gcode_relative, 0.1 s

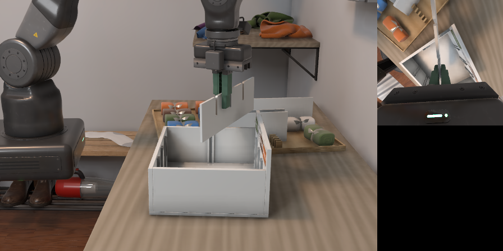R 509 -234 169, 3 4 -100, 82 -57 0, 4. Base. Camera 363 -1267 419, 7 96 -28, 100 -7 0

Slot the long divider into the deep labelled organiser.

G91 G1 X-5.0 Y-13.5 Z0.5 A0.1 B0.0 C3.8 S0.4
